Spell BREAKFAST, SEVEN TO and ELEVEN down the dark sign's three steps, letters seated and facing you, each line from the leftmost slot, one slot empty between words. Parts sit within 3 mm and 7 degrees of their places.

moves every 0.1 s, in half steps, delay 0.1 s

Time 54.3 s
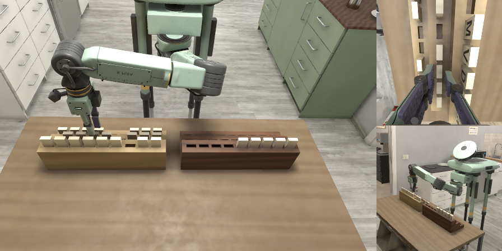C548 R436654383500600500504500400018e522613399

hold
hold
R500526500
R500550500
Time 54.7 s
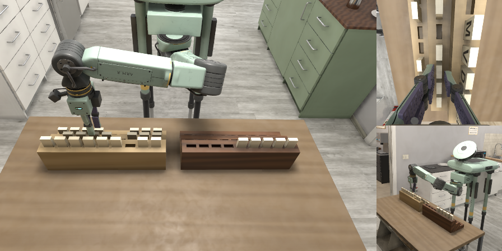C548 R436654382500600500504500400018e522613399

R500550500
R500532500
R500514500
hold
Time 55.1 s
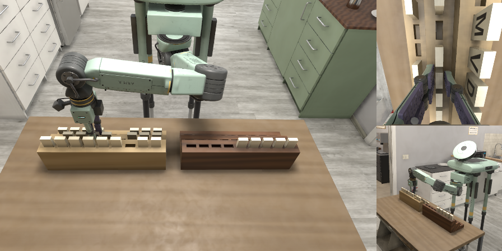C548 R436663383500600500504500400018e524617398

hold
R500500500500500500482
hold
hold
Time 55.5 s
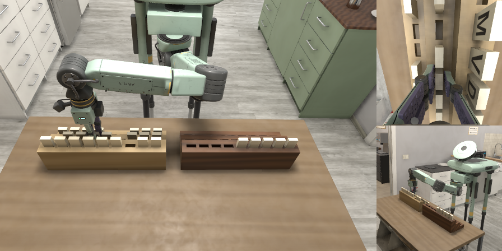C548 R436663383500600500504500400014e524617398

hold
hold
hold
R500490500
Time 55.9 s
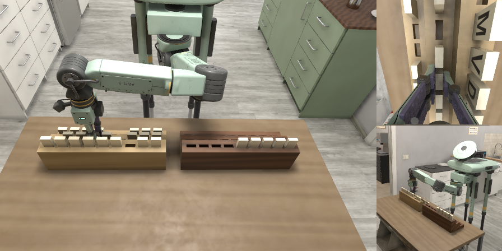C548 R436663383500600500504500400011e524617398

R500474500
R500458500
R500446500
R509434500
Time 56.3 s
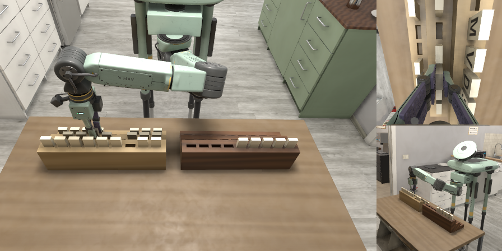C548 R436657382500600500504500400011e523615398

R520420498
R546426497
R579448494
R600474491
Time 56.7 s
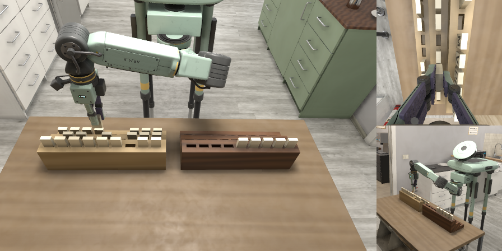C548 R443641382500600500504500400011e525608402

R610490492
R614498492
R612502492
R611502490e576502559
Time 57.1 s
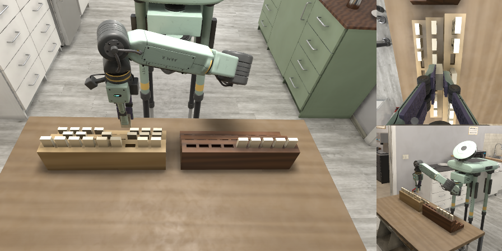C548 R466639380499600500504500400011e543611410

R612502492e572498565
R610500492e565508560
R612502492e561502569
R609502491e553500567
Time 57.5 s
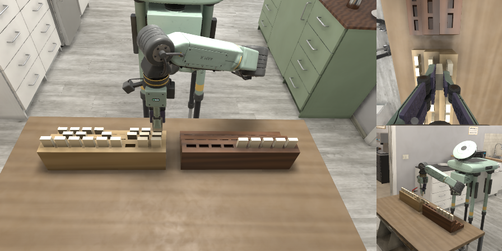C548 R490639378499600500504500400011e558613422

R610500492e544496567
R612500492e540494569
R610500492e534504559
R609500491e526500556
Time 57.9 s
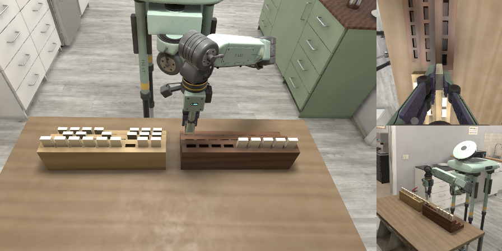C548 R514639377499600500504500400011e569613438

R609504491e522494556
R605512493e520504546
R592526493e521518534
R571536493e512502534
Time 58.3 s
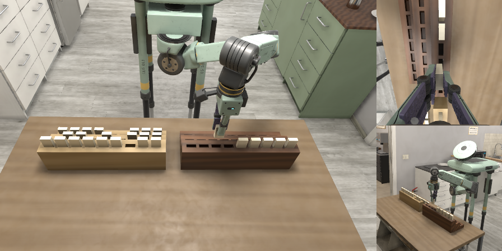C548 R537641375499600500504500400011e574614449

R537538496e505494527
R511526499
R500512500
hold
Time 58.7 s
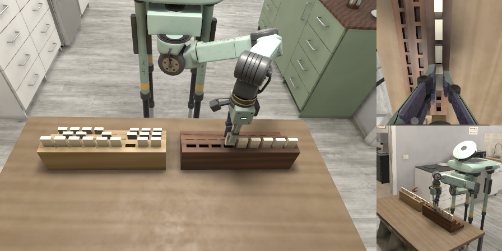C548 R544648374500600500504500400011e576615454

hold
hold
R500504500
R500508500
R499510503
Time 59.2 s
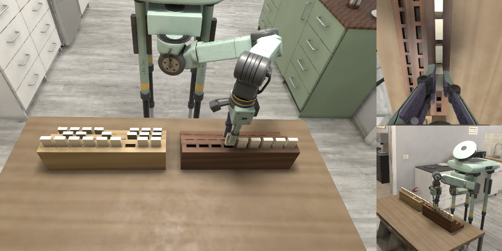C548 R544648375500600500504500400011e576615454

R498510501
R500512500
R500512500
R500512500
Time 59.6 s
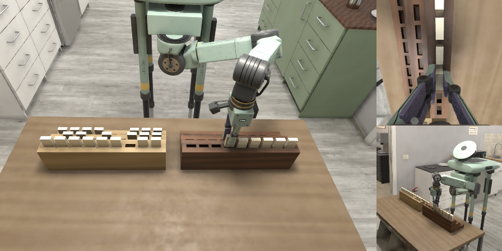C548 R544651375500600500504500400011e577616454

R500512500
R500512500
R500510500
R500508500
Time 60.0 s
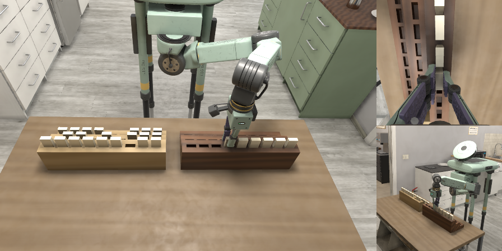C548 R544653375500600500504500400011e578617455

hold
R500502500
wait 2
R500502500500500500510
R500502500500500500507
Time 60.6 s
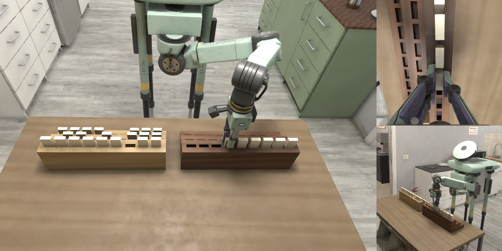C548 R544654375500600500504500400011e578618455

hold
hold
R500490500
R500472500
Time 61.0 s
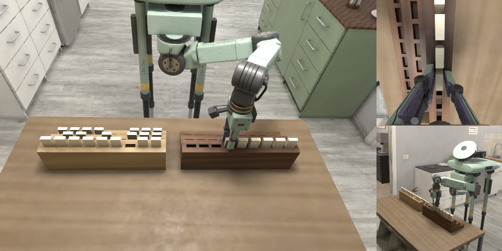C548 R544654375500600500504500400018e578618455

R491448500
R476428502
R450428504
R419452506
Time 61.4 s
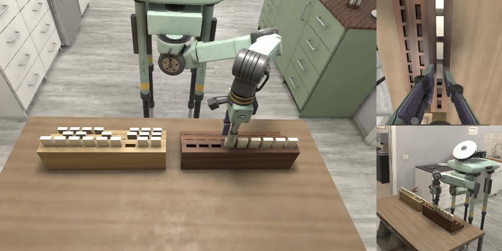C548 R542644375500600500504500400018e575613453

R396482509
R391502509
R388508508e470472466
R388510508e471486455
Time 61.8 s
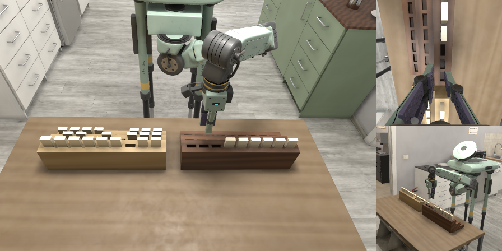C548 R522638377501600500504500400018e570606447

R387510509e471504438
R389512510e467504436
R387510509e460510426
R387510509e452506428
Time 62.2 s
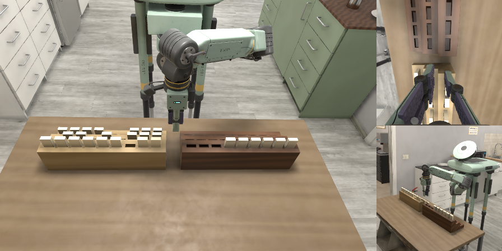C548 R498641379501600500504500400018e563604436

R388512508e446508429
R387510509e439510426
R389510510e432502434
R391512509e428502439
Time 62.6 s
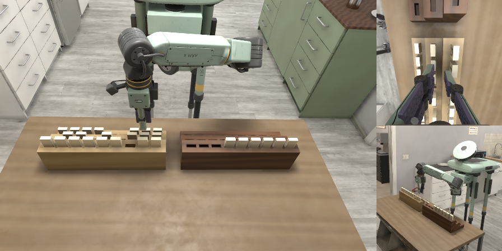C548 R473643381501600500504500400018e551606420

R394520510e424516436
R404534507e432518446
R428542505e450514463
R461540503
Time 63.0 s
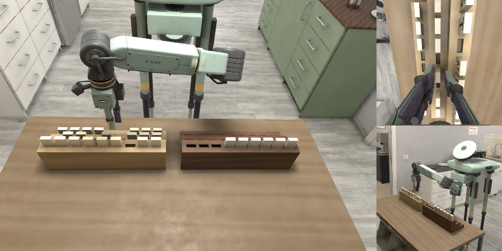C548 R451647383501600500504500400018e535608407

R489530501
R500516500
R502504499
hold
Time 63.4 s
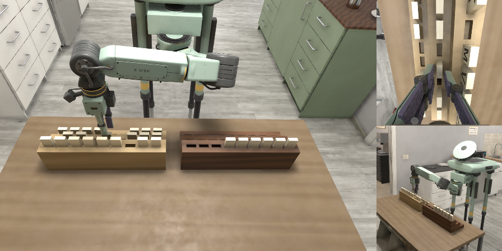C548 R446654383500600500504500400018e532610404

hold
hold
R502524499
R502548499
R500548500
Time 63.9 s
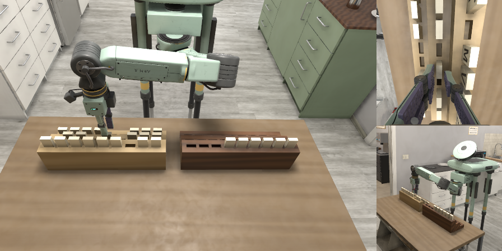C548 R446655383500600500504500400018e532611404

R500534500
R501516502
hold
hold
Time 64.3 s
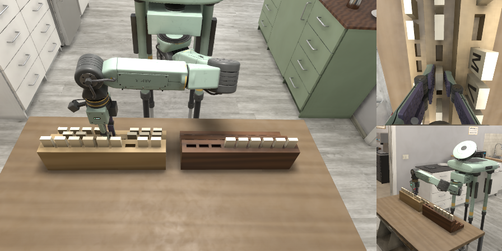C548 R446663383500600500504500400018e533614403

R500498500500500500482
hold
hold
hold
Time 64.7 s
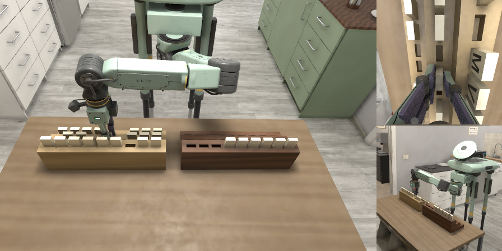C548 R446663383500600500504500400012e533614403

hold
hold
R500498500
R500484500
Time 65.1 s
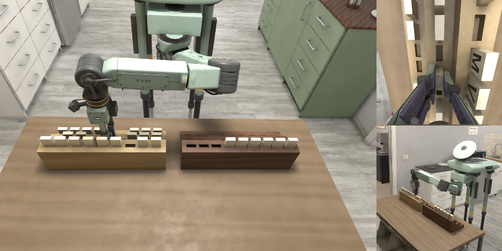C548 R446663383500600500504500400011e533614403

R500466500
R500450500
R504442500
R526440497
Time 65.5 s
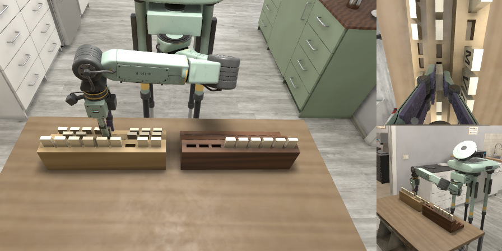C548 R446655383500600500504500400011e533611404

R553442494
R584456491
R602474490
R611486490
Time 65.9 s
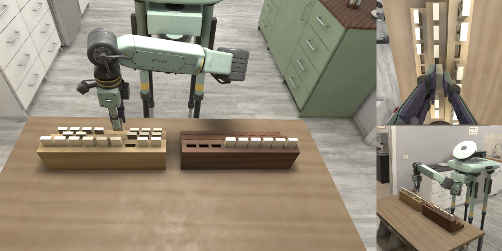C548 R460644382500600500504500400011e539608409

R612490489
R611492487
R612492489
R612492489e555498568
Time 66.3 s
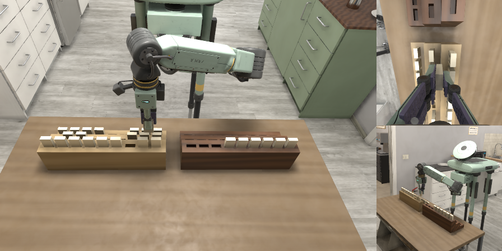C548 R483642379499600500504500400011e555613419

R612490489e550492571
R612490489e544488572
R610492488e535488568
R611494487e531500556
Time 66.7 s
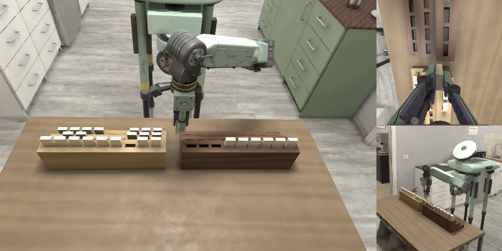C548 R507640377499600500504500400011e567613434

R612498489e529510548
R597518490e522500549
R580536493e521506543
R547542495e517516523
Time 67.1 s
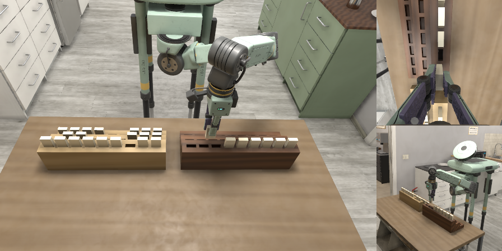C548 R530642375500600500504500400011e573613446

R519538497
R502522499
R500506500
hold
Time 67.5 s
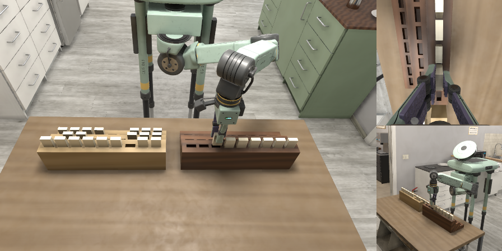C548 R534648374500600500504500400011e575616449

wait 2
R498504501
R498510501
R498512501
R500512500
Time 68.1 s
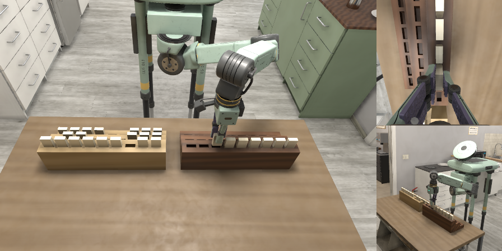C548 R534649374500600500504500400011e576617449

R500512500
R500512500
R500512500
R500512500
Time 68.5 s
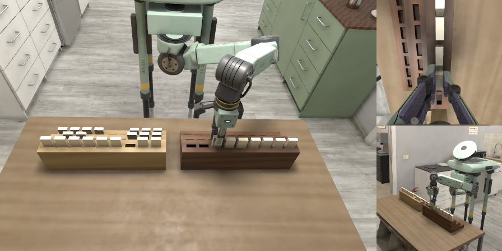C548 R534652374500600500504500400011e576618449

R500512500
R500510500
hold
R499502498
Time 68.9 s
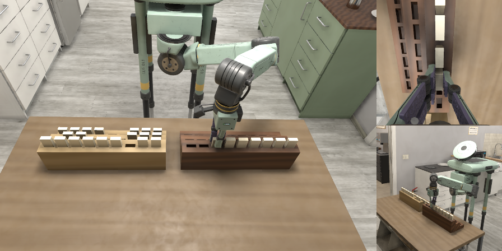C548 R534654374500600500504500400011e577619449

hold
hold
R500502500500500500510
R500502500500500500507
hold
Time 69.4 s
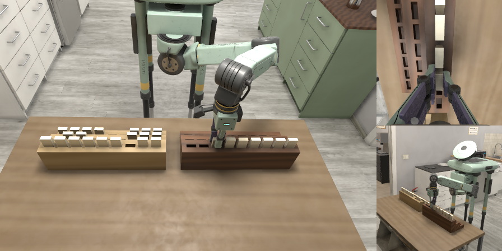C548 R534654374500600500504500400013e577619449

hold
R500490500
R500472500
R488450500
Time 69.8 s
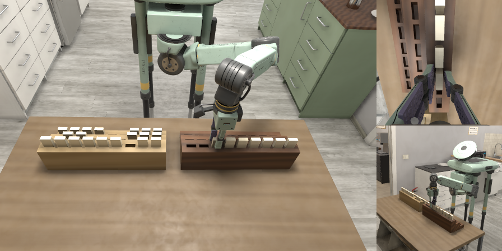C548 R534653374500600500504500400018e577619449

R470432498
R444432498
R418450497
R401474495
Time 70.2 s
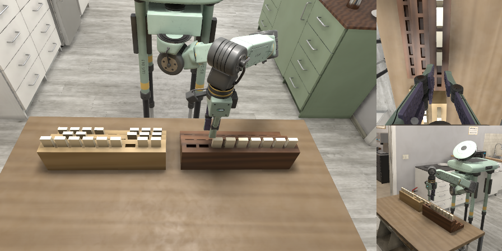C548 R525640374500600500504500400018e572612446

R394488494
R393496497
R395500496
R400508496
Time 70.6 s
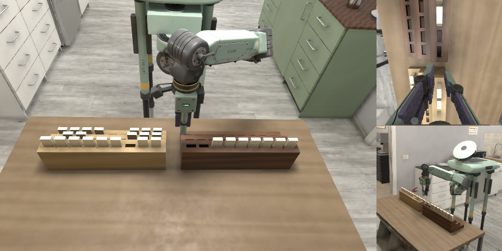C548 R503637373501600500504500400018e564606436

R409522495e464514442
R435532497e479526452
R467538498
R493528499
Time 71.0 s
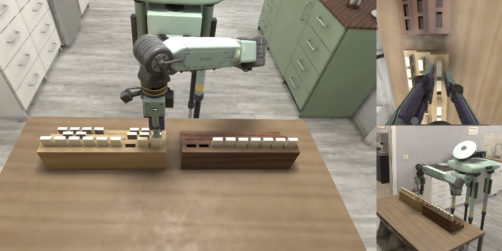C548 R486642372501600500504500400018e555606424

hold
hold
hold
R503524501
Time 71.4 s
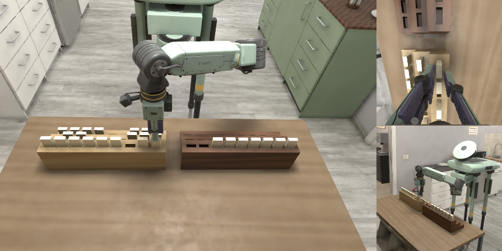C548 R486645372500600500504500400018e556608424

R503548501
R503548501
R500534500
R498516501
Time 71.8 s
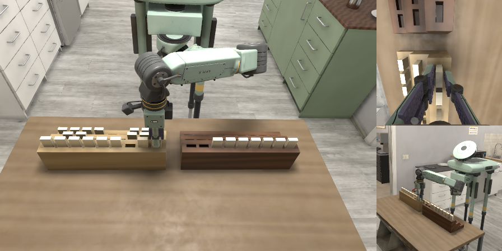C548 R486653372500600500504500400018e558611424

hold
R500500500
R500498500500500500482
hold
R500500500
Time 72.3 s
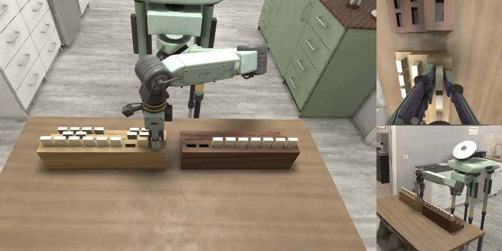C548 R486654372500600500504500400018e558612423

hold
hold
hold
R500498500
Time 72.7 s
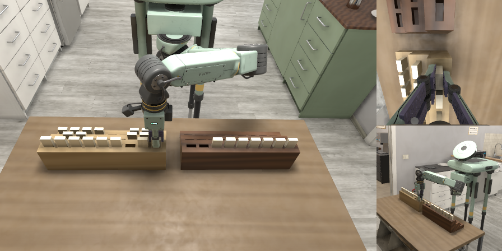C548 R486654372500600500504500400011e558612423

R500484500
R500466500
R500450500
R504444500
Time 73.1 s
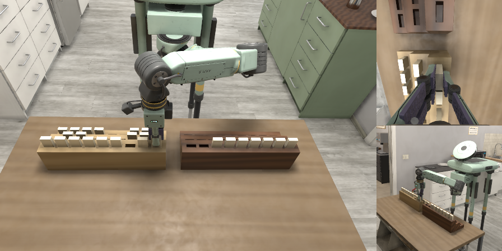C548 R486651372500600500504500400011e558610424

R528454501
R556468502
R582482503
R596492505
